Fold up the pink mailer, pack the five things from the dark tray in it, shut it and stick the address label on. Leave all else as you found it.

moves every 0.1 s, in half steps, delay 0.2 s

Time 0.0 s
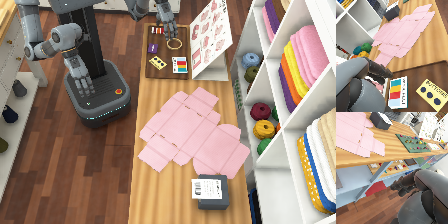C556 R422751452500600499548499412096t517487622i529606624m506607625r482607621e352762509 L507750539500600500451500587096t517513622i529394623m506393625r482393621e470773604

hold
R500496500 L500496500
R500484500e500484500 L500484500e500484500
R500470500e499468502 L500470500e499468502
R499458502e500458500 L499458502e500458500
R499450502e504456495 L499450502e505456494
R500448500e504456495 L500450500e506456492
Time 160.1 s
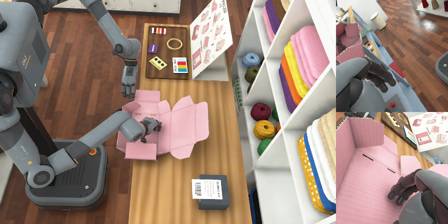C556 R493786409514599495543498590057t517509623i527583625m506583625r484584621e401739345 L464791477501600500506500600063t517493623i527414625m506414624r484414621e408697547

R498514496t500501500 L546436447
Ri500501500 L553436445
L551440444
Rt500501500 L552446442
L559462437
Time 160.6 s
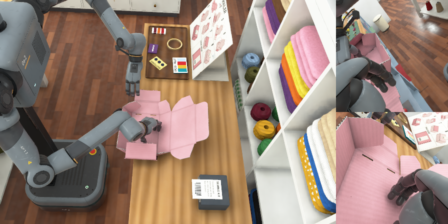C556 R493786409514599495543498590057t517509623i527583624m506583625r484584621e401739345 L472774466501600500506500600063t517493623i527414625m506414624r484414621e415694545

L564482431
Rt501501501i500501501 L566494428
L565498429501500498500
L546500450
Rt501501500 L522500479
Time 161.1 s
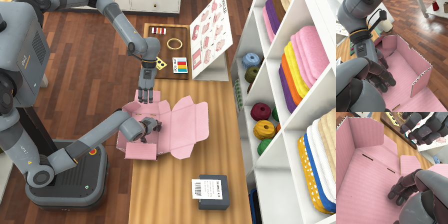C556 R493786409514599495543498590057t517510624i527583624m506583625r484584621e401739345 L488765448501600500506500600063t517493623i527414625m506414624r484414621e431699533

hold
Ri500501500
hold
hold
Ri500502500 L501536496500498500500
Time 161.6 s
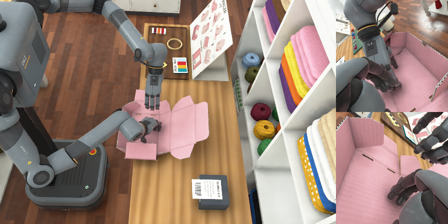C556 R493786409514599495543498590057t517510624i527583625m506583625r484584621e401739345 L493765441501600501506499600063t517493623i527414625m506414624r484414621e436701526

L500568490500496500500e500524484
L500580490500496500500e498530480
L503576490500496500500e496530479
Rt501501499 L501564493e498526480
L501548496
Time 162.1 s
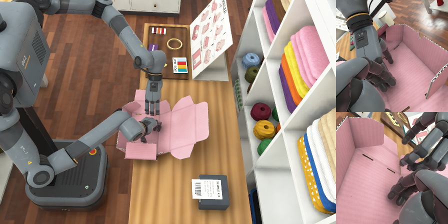C556 R493786409514599495543498590057t517510624i527583625m506583625r484584621e401739345 L493776440501600501504499600063t517493623i527414625m506414624r484414621e436705523

L503542497498498499500
R498508499 L501538496
R496482502 L500526497
R493450505t500499501m500501500 L500526500m500497500
R491422505t499499501e502498494 Lt500499500m500496500
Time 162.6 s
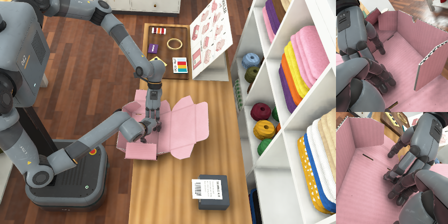C556 R493786409515599495543498590056t517511623i527584625m506583625r484584621e401739345 L493788439502600499502501600061t517493623i527415624m506416624r484414621e435711519

R487414503500502500500t499498501m500503500r500501500 Li500497501
R482422500503510503500 Lm500497501
R473434499506520505500t500497500i500502500m500503500r500503500 Lt500497501i500496501
R464454497511532509500i500503500r500503500 Li500495501
R458470494514544511500t500496500i500503500m500503500r500504500
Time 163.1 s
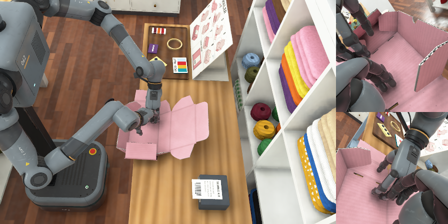C556 R488767410514599495546498589059t517509624i527585625m506585625r484584621e400739343 L493788438502600498502502600063t517494623i527416624m506413624r484414621e435711519

R457484496514554511500i500503500m500503500r500503500 Lt500497500i501494500
R459494500511562509500t500497500i500503500m500503500r500503500 Lt500497500
R458508504505572507500t500497500i500503500m500503500r500503500e417522564 Li500499500m500501500
R457516506499580504500t500496500i500503500m500503500r500503500 Lt500492500i500502500m500503500
R458518507497582503500e436508556 Lt500490500i500504500m500504500
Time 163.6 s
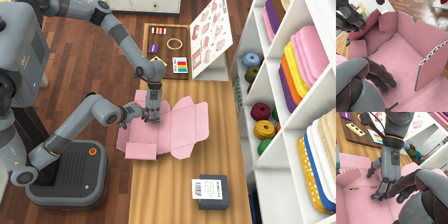C556 R476759410506600503580494560068t517505624i527589625m506589625r484589621e384744349 L493788438502600498502502600063t517494624i527416625m506413625r484414621e435711519

R462520505497576503500m500502500e465502531 Lt500491500i500502500m500503500
R479514504499546502500i500501500m500501500r500501500e487500513 Lt501493500i500501500m500502500
R496508502499516502500e499500504 Lt501495500i500499501m500501500
R504504501499502502500 L501526506t501496500
Lt500497500i500498501
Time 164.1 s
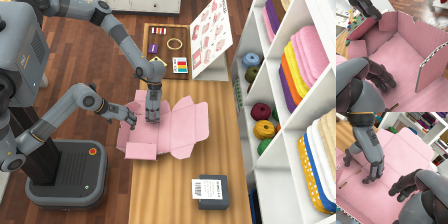C556 R465762411504600500600496500075t517501624i528592625m506592625r483592621e370746361 L493788438502600499502501600061t516493624i527418624m506415624r484414621e435711519

R506510502 Lt500498500m500499500
R507538501 Lt500499500i500498500
R506570499 Li500497500
R506584499
R509582502502502501500 L501526506504500501500
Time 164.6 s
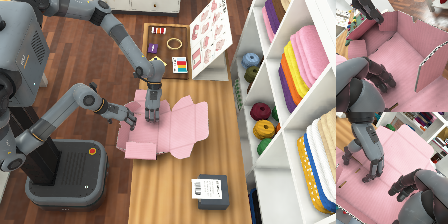C556 R465766411504600500600496497075t516501624i528592625m506593625r483593621e369746361 L493788438502600498503502600060t516492624i527417624m506415624r484414621e435711519

R523554500
R537520499
R545498498
R547488499
R547490499e542504503 Lt500501500
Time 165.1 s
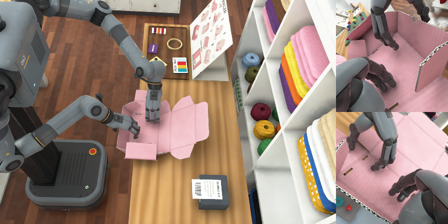C556 R469782411504600500600496496075t516501624i528592625m506593625r483593621e370746361 L493788438501600499503501600060t517492624i527417624m506414624r484414621e435711519

R544500497
R531522497t500503500
R517538498
R508546496t499504500
R507544498 L499520504
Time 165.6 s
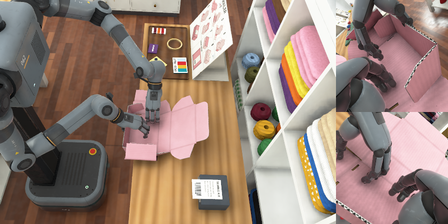C556 R478781411504600500600496496078t517498624i528592625m506593625r483593621e379747362 L493788438501600499503501600060t517492623i527417624m506414624r484414621e435711519

R507530498t499504500 L499490504
L499456504503496503500
R500516497 L506428508496482512500i500499500
Rm500503501 L508426522488466524500
L512436533481450536500e481476539
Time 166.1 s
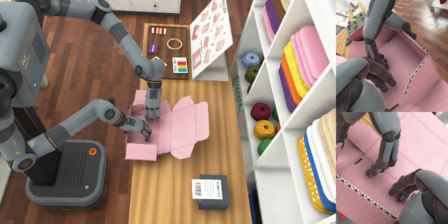C556 R480787411505600500600495496074t517501623i528592625m506591624r483593621e378747362 L493784439501600500501500600062t517493624i527415625m506414624r484414621e435709521

Rt500501501m500503501 L514448540476440542500
L518466548467434538500
L518486554460432530500
L517498558459432526500
Rm500504502 L517504558460432524500
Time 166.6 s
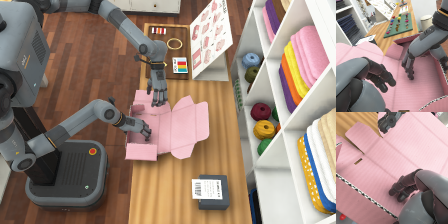C556 R480787411505600500600495496075t517501623i528592625m506591624r483593621e378747362 L495767447476594474454513588062t517493624i527414624m506414624r484414621e428704532

L518506554458430523500e434510534
L516502547459434526500e444502527
L517494539464448541500
L519486531469468557500
Rm500505501 L524478525472484570500
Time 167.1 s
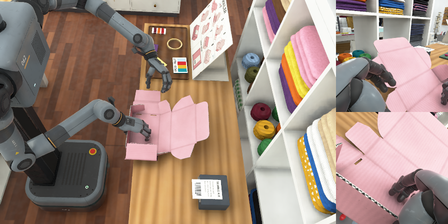C556 R480787411506600500600494496074t517501624i528592625m506592625r483593621e378747362 L500765461489570429408520534062t517493624i527414624m506414624r484414621e410707542

Rt500501500 L526474519472492575500
Rm500505500 L532474518473496578500
L538480520473496578500
L545486521473496578500e570500452
Rm500505501 L546494519475498572500e575502440
